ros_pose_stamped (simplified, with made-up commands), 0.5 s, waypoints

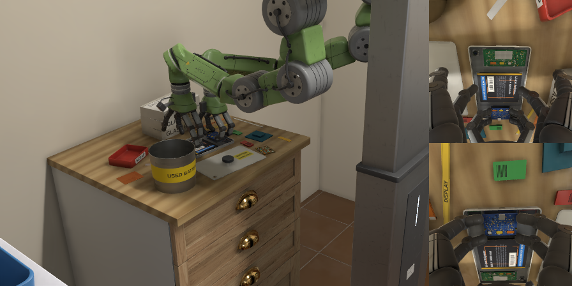R 502 51 908, 0 0 -100, -99 13 0, 46, tips 18 -32 131, 18 31 131, -18 31 131, -18 -30 131. L 516 176 951, 1 0 -100, 99 -14 1, 126, tips 19 90 138, 18 -90 139, -18 -48 149, -18 40 146. Base. Camera -632 1231 1628, 63 -65 -41, -74 -67 -6
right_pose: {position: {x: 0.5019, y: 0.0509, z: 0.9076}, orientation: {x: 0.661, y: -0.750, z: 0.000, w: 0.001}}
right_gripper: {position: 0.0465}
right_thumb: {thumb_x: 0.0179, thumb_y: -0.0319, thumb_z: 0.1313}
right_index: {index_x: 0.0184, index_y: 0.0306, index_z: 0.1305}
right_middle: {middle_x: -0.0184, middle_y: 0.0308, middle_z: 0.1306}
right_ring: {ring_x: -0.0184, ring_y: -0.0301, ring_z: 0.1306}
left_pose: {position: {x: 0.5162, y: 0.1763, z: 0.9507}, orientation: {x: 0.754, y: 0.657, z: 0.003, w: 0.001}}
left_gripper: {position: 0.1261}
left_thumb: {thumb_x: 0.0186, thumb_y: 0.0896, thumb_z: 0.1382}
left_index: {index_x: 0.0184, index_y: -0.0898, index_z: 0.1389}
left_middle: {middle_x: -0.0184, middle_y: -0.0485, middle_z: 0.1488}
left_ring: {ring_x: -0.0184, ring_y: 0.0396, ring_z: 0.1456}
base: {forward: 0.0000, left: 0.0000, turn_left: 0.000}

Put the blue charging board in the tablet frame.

right_pose: {position: {x: 0.5006, y: 0.0491, z: 0.9015}, orientation: {x: 0.659, y: -0.752, z: 0.000, w: 0.001}}
right_gripper: {position: 0.0317}
right_thumb: {thumb_x: 0.0181, thumb_y: -0.0163, thumb_z: 0.1248}
right_index: {index_x: 0.0184, index_y: 0.0076, index_z: 0.1186}
right_middle: {middle_x: -0.0184, middle_y: 0.0078, middle_z: 0.1206}
right_ring: {ring_x: -0.0184, ring_y: -0.0082, ring_z: 0.1206}
left_pose: {position: {x: 0.5157, y: 0.1761, z: 0.9510}, orientation: {x: 0.754, y: 0.657, z: 0.003, w: 0.001}}
left_index: {index_x: 0.0184, index_y: -0.0897, index_z: 0.1390}
left_middle: {middle_x: -0.0184, middle_y: -0.0484, middle_z: 0.1488}
left_ring: {ring_x: -0.0184, ring_y: 0.0395, ring_z: 0.1457}
base: {forward: 0.0000, left: -0.0001, turn_left: 0.000}
